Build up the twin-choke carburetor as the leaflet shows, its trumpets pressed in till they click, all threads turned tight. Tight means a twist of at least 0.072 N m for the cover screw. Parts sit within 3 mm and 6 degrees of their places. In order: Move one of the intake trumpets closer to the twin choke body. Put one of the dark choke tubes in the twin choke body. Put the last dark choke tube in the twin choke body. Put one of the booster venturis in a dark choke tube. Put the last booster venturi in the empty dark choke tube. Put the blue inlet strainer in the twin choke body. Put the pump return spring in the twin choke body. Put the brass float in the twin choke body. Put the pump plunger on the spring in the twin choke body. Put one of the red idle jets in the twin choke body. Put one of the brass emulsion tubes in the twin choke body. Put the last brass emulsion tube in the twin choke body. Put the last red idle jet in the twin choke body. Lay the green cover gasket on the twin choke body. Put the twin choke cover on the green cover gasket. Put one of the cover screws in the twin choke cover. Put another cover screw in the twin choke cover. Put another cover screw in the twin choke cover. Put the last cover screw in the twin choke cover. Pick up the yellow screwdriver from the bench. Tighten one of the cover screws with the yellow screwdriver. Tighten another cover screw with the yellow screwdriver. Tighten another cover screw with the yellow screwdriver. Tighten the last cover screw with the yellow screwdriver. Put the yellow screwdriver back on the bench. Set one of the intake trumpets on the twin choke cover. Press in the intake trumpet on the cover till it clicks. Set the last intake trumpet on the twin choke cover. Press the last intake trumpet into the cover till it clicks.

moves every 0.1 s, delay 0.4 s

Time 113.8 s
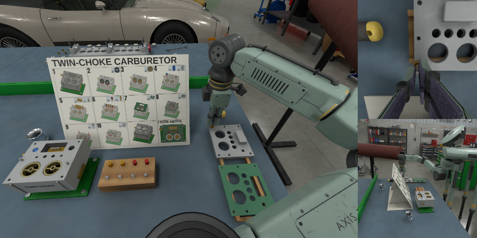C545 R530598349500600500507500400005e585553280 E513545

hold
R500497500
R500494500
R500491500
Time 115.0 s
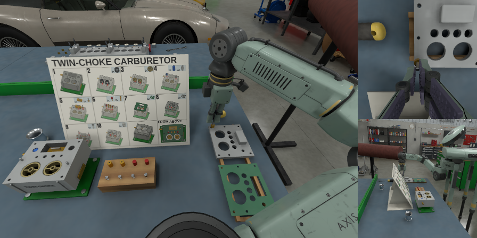C545 R530595349500600500507500400006e584551280 E513545

hold
hold
hold
R500502500
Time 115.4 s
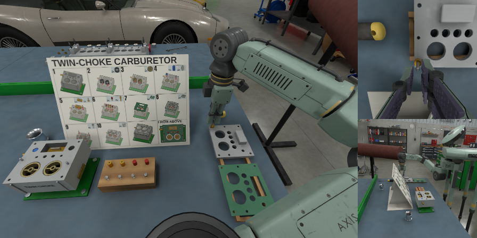C545 R530595349500600500507500400018e585552280 E513545

R500505500
R500508500
R500509500
R500507500
hold
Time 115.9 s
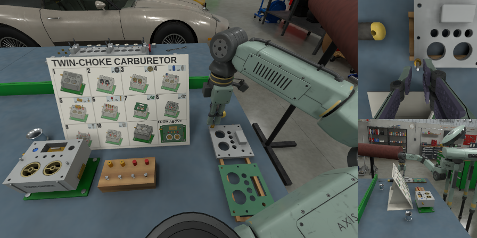C545 R530595349500600500507500400018e585552280 E513545

hold
R500500500500500500489
hold
hold
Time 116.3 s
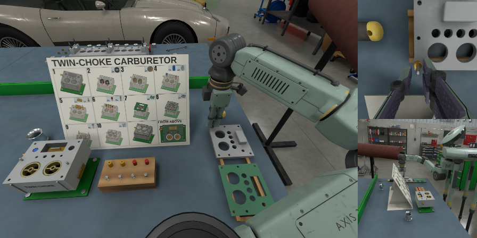C545 R530598349500600500507500400018e585554280 E513545

hold
hold
R500500500500500500497
hold
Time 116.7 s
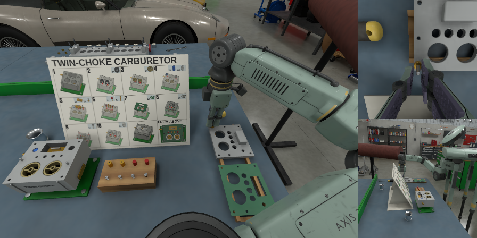C545 R530598349500600500507500400006e585554280 E513545

hold
hold
hold
R500497500e498495500
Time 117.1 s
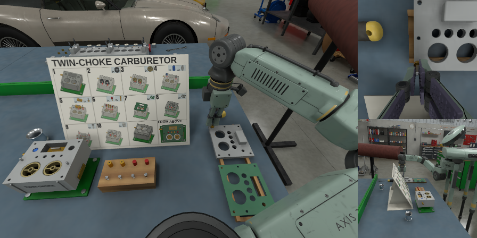C545 R530598349500600500507500400005e585554280 E513545

R500494500e498493499
R500491500
R500490500
hold
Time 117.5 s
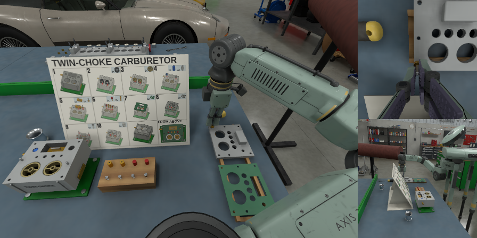C545 R530598349500600500507500400005e585554280 E513545

hold
R500500500
hold
R500499500
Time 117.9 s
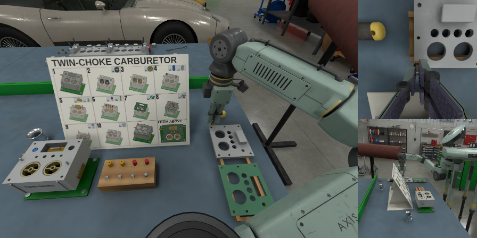C545 R530595349500600500507500400005e584551279 E513545

R499493497
R497487493
R494484483
R490483473e501489485
R480483465e500487485
R470484463e497484490
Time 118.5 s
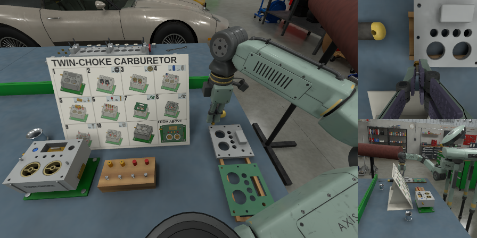C545 R529593348500600500507500400005e584550279 E513545

R461486468e492482500
R454488472e487480510
R450489475e484481518
R450490477e483491530
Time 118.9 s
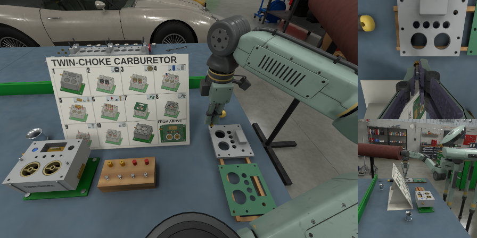C545 R523585337500600501507501400005e584545273 E513545

R449491479e480493535
R447491480e475495542
R446491483e469496547
R445491486e463497549
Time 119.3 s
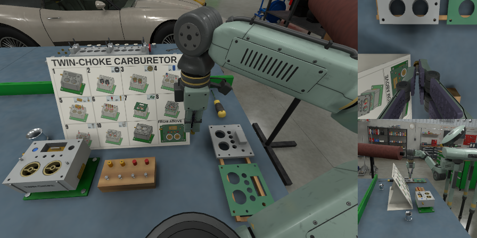C545 R504580325501600501507501400005e578537280 E513545

R445492491e456501551
R446493494e451505550
R445495495e448500542
R443497496e444500537
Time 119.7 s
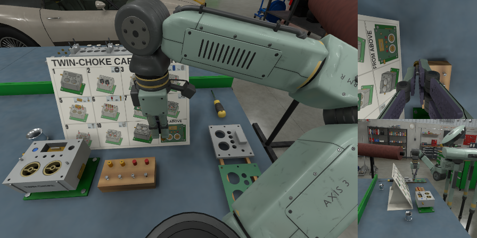C545 R481577316501600500507500400005e565535299 E513545

R444498497e444500530
R445500498e442505527
R449502498e448504520
R454504499e455500512
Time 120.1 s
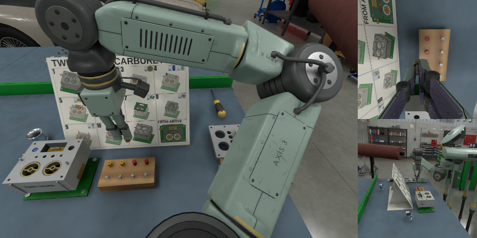C545 R458574313501600500507500400005e542535317 E513545

R462506500e465497506
R471508500
R482509500
R491509500e491510506
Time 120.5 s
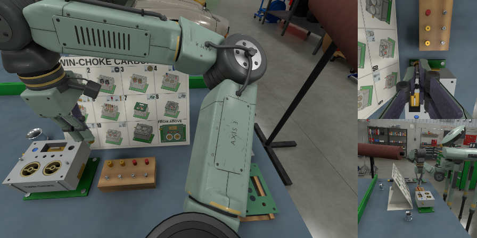C545 R436574312501600500507500400005e519535326 E513545

R497506501
hold
hold
hold
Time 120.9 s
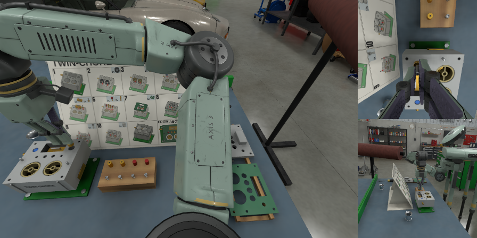C545 R425577312500600500507500400005e512536327 E513545

R500501500
hold
R500503500
R500504500
R500504500
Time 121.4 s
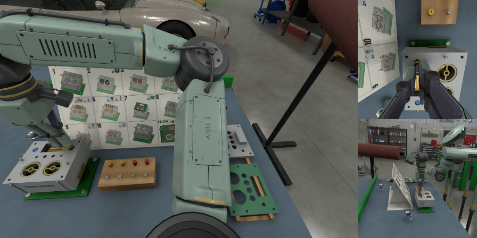C545 R424578312500600500507500400005e511538328 E513545

R500503500
R500502500
hold
hold
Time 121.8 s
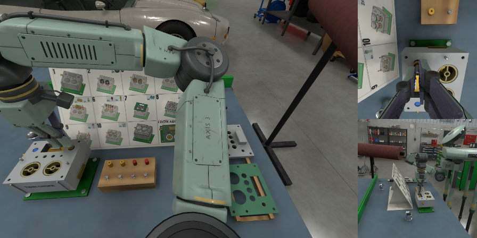C545 R424580312500600500507500400005e511539328 E513545

R501502500
hold
R501504500
R500505500
R500506500
R500507500
R500509500
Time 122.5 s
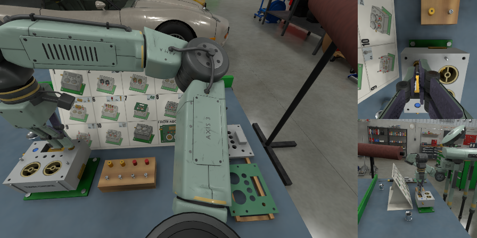C545 R424580312500600500507500400005e511539329 E513545

R500509500
R500510500
R500510500
R500510500
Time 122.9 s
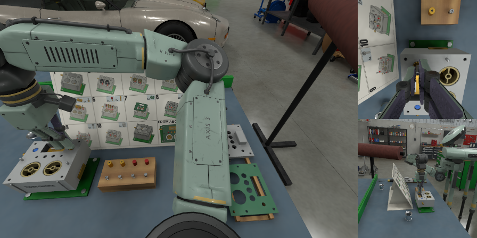C545 R424582312500600500507500400005e511540329 E513545

R500512500
hold
hold
hold
R500508500
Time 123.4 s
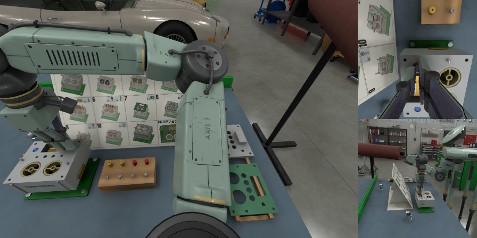C545 R424583312500600501507501400005e511540330 E513545

R500505500
R500503500
R500500500
R500499500
R500498500
hold
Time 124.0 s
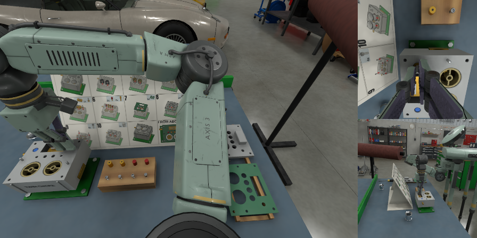C545 R424583312500600500507500400005e511540329 E513545

hold
R500498500500500500512
hold
hold
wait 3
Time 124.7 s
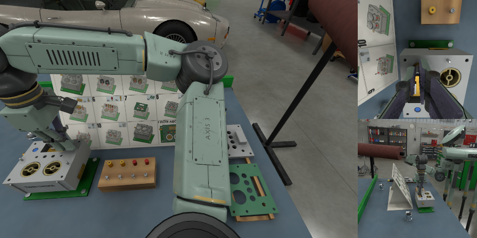C545 R424583312500600500507500400008e511541329 E513545

R500495500
R500487500
R500482499e499490495
R500482500e499489494
R500486500
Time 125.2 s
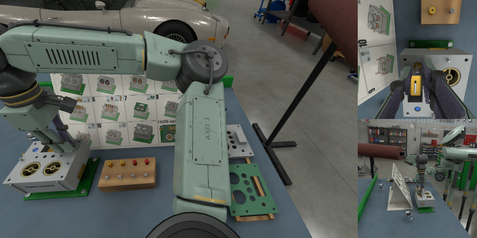C545 R424582312500600500507500400018e511540329 E513545

R500493500
hold
hold
hold
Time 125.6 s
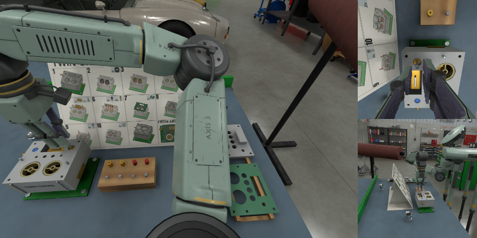C545 R424575312500600500507500400018e510536327 E513545

hold
B499501500
B497505500
B494512500
B490518500
B487524500
B484528499
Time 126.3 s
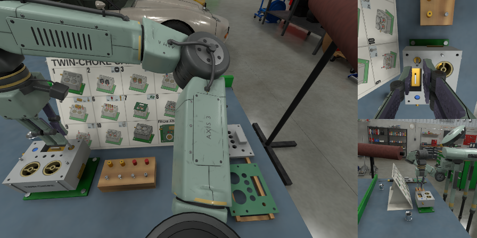C545 R424574312500600500507500400018e510536327 E513545

B481533499
B479536499
B478539500
B477541500
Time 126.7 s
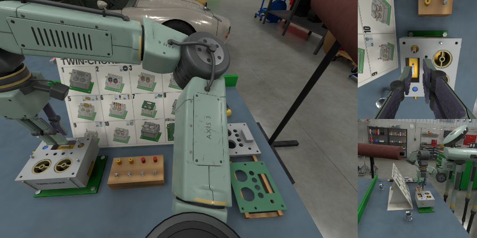C545 R424574312500600500507500400018e508536327 E513545

B477542499
B476542499
B477541499
B478540499
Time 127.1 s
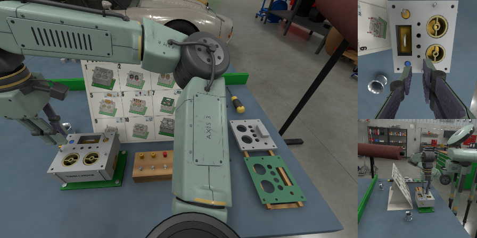C545 R424574312500600500507500400018e510536327 E513545

B479537499
B480534500
B482530500
B486526500
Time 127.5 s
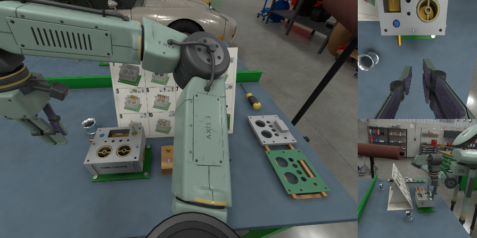C545 R424574312500600500507500400018e508536327 E513545

B489520500
B492515500
B495509500
hold
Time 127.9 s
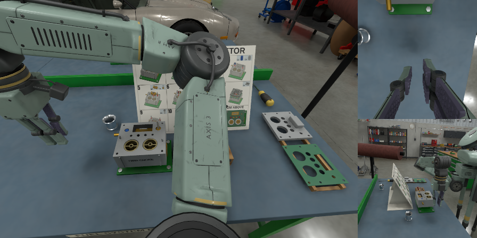C545 R424574312500600500507500400018e510536327 E513545

hold
hold
hold
hold
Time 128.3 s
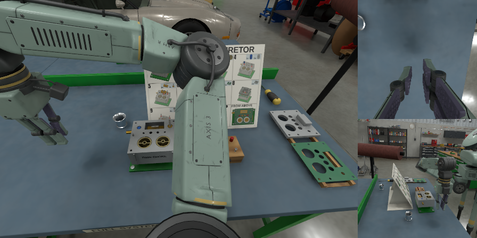C545 R424574312500600500507500400018e510536327 E513545

R507496501500500500503
R515492502
R527493504
R537497506
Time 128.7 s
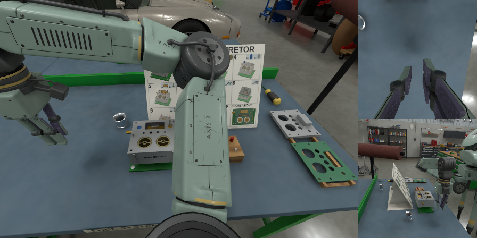C545 R424574312500600500507500400018e510536327 E513545

R546500508e545510495
R551501508e548511491
R553501508e549514489
R552502508e547514486
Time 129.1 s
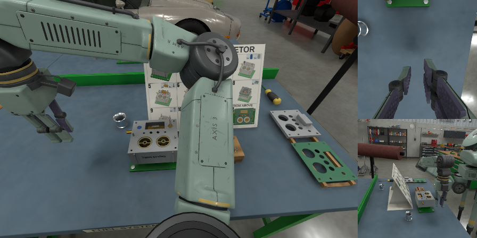C545 R433571313500600500507500400021e520538327 E513545

R552502508e550505476
R553502508e550503470
R553501508e549500464
R552502508e546498459
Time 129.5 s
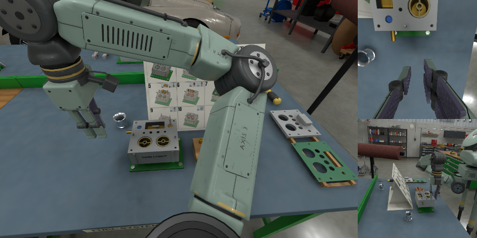C545 R451571316499600500507500400021e536542324 E513545

R551502508e542498456
R552504508e538498453
R552506508e534498451
R551509508e529503455
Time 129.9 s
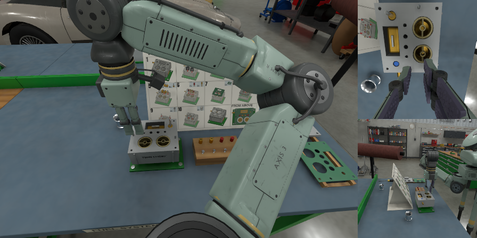C545 R477573320499600500507500400021e563544307 E513545

R550512508e525506456
R551514508e521505456
R549515507e516501456
R548516508e514506463
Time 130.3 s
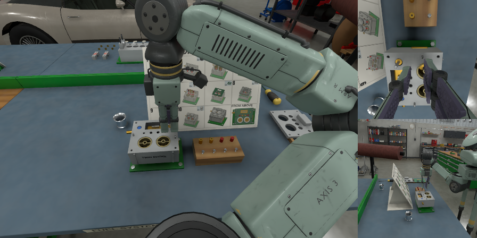C545 R496574323499600500507500400021e575544292 E513545

R547517508e511506465
R545517507e508504468
R539515506e506506476
R531513505e506510485
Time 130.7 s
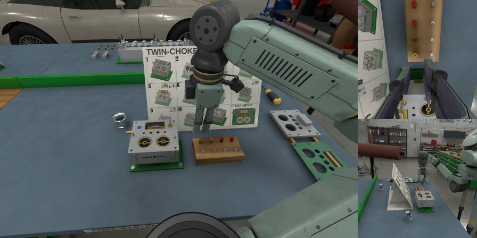C545 R520581327500600500507500400021e587547269 E513545

R520512504e503505490
R511510502e501500492
R505506500e500498495
Re500499498
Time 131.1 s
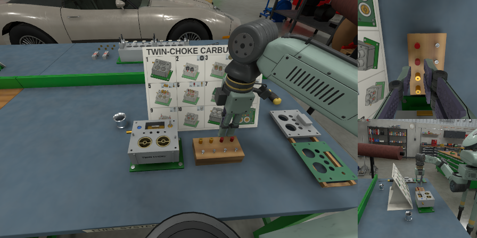C545 R536587330500600500507500400021e589549260 E513545

R500500500
hold
hold
R501503500
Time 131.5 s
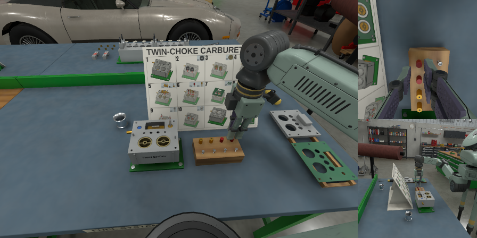C545 R543591330500600500507500400021e590551256 E513545

R503507499
R503511499
R502512499
R500511499
R500508500
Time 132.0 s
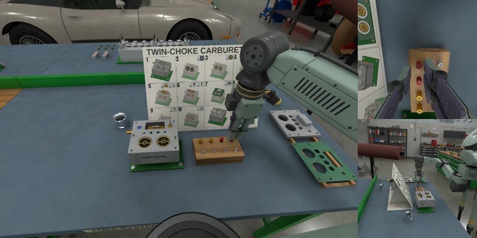C545 R543592331500600500507500400021e590551256 E513545

R500504500
Re499497499
hold
R500500500500500500487
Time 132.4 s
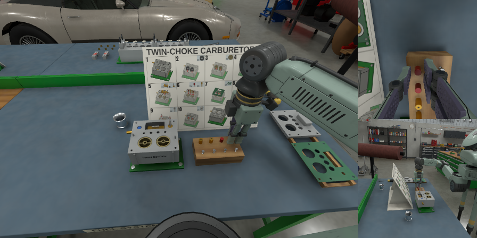C545 R544597330500600500507500400021e591554256 E513545

hold
hold
hold
hold
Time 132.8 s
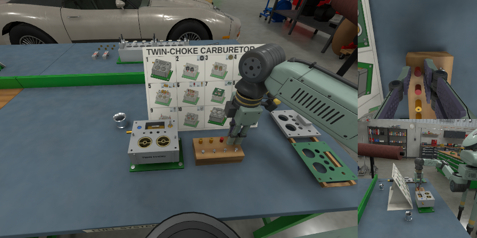C545 R544597330500600500507500400021e591554255 E513545

hold
hold
hold
R500495500
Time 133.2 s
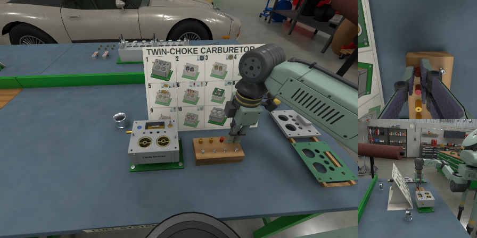C545 R544597330500600500507500400009e591554255 E513545

R500490500
R500486500
R500484500
R499481500
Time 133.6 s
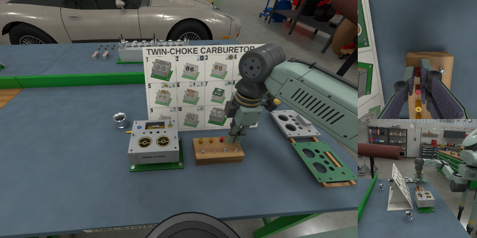C545 R544597330500600500507500400009e591553255 E513545

R495479500e496487502
R485477499e493482506
R473477498e491480512
R462477498e489478518
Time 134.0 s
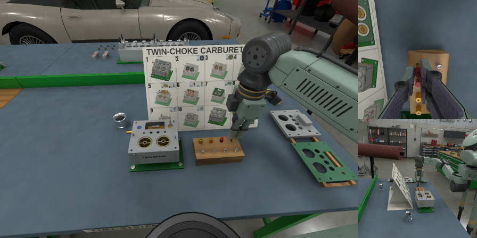C545 R544591330500600500507500400009e590552256 E513545

R456479498e486476521
R452481498e484476523
R450481498e484483530
R452482498e485490535
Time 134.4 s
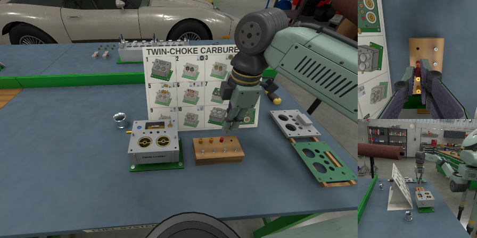C545 R533580329500600500507500400009e586542261 E513545

R451482497e483495540
R453485497e481495539
R457490498e480498537
R464497499e483503534
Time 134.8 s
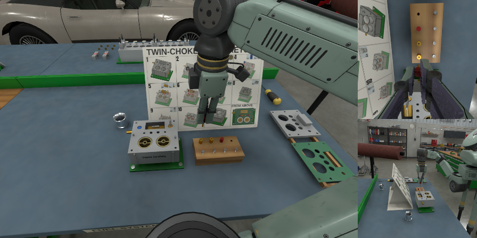C545 R515572329501600500507500400009e581535269 E513545

R470505499
R481515499
R492520499
R498519500
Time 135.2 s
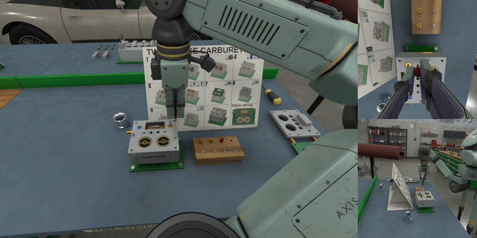C545 R494567327501600500507500400009e571533289 E513545

R500513500
R500507500
hold
hold
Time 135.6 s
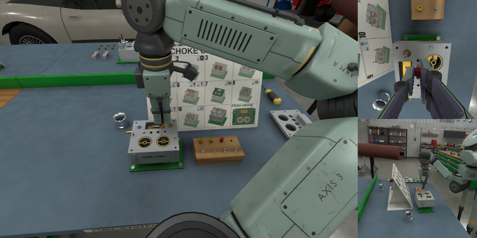C545 R489573327500600500507500400009e569534293 E513545

hold
R502501500
R503502499
R503504499
R501505500
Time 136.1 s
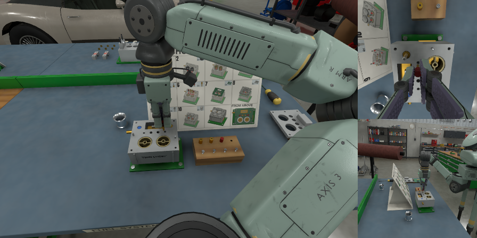C545 R489576327500600500507500400009e570536293 E513545

R500507500
R500508500e501500499
R500508500
R500507500
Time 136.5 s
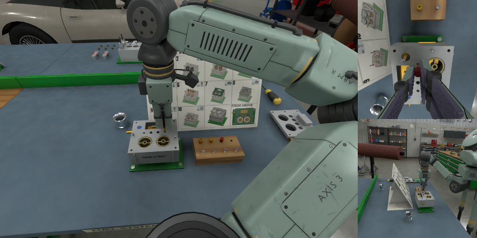C545 R490577327500600500507500400009e571537293 E513545

R500507500
R500506500
hold
R500501500
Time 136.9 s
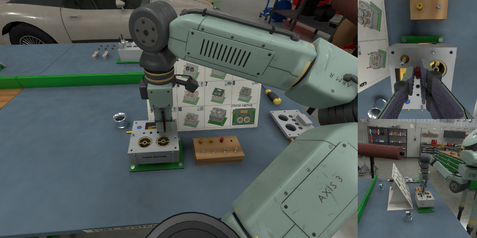C545 R490580327500600500507500400009e571538293 E513545

hold
hold
R500500500500500500511
hold
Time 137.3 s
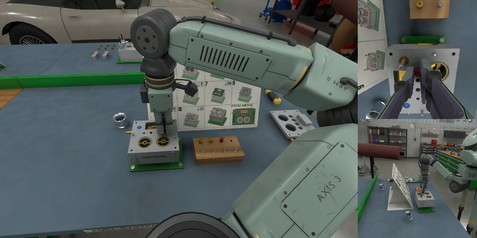C545 R490582327500600500507500400009e572538293 E513545

hold
hold
hold
hold
R500495500
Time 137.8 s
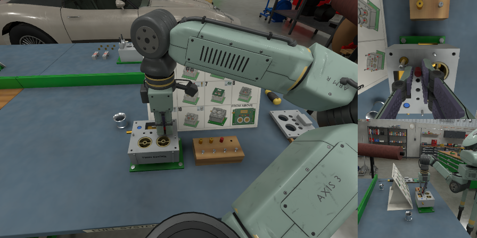C545 R490582327500600500507500400018e572538293 E513545

R500487500
R502480500
R507478500500501500500e500492492
R518484501500503500500e507497486
R530495502500504500500e515507481
